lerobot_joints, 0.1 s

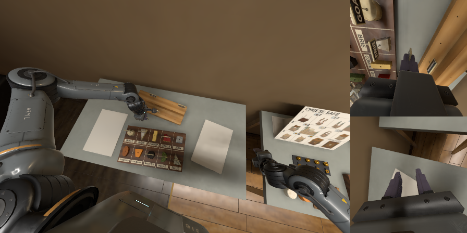R joints 60 79 -87 129 -54 -48 6, 409 -374 215, 49 -17 -86, -77 -54 -34, 36. L joints 82 54 -120 104 -56 -13 -126, 400 320 109, 0 0 -100, 99 12 0, 3. Torso joints 557. Base. Head 22 69. Camera 212 21 865, 34 13 -93, 37 -93 0
{"right_j1.pos": 60.0, "right_j2.pos": 78.8, "right_j3.pos": -86.8, "right_j4.pos": 129.0, "right_j5.pos": -54.0, "right_j6.pos": -48.0, "right_j7.pos": 5.7, "right_grip.pos": 39, "left_j1.pos": 82.4, "left_j2.pos": 54.3, "left_j3.pos": -119.6, "left_j4.pos": 104.2, "left_j5.pos": -56.1, "left_j6.pos": -12.7, "left_j7.pos": -125.6, "left_grip.pos": 3, "t1.pos": 557.4, "forward.pos": 0.0, "left.pos": 0.0, "turn_left.pos": 0.0, "pan.pos": 21.6, "tilt.pos": 68.8}

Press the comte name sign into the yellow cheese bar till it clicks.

{"right_j1.pos": 60.0, "right_j2.pos": 78.8, "right_j3.pos": -86.8, "right_j4.pos": 129.0, "right_j5.pos": -54.0, "right_j6.pos": -48.0, "right_j7.pos": 5.7, "right_grip.pos": 39, "left_j1.pos": 80.2, "left_j2.pos": 51.8, "left_j3.pos": -118.1, "left_j4.pos": 112.3, "left_j5.pos": -58.4, "left_j6.pos": -18.4, "left_j7.pos": -112.6, "left_grip.pos": 0, "t1.pos": 557.4, "forward.pos": -0.1, "left.pos": 0.0, "turn_left.pos": 0.0, "pan.pos": 21.6, "tilt.pos": 68.8}
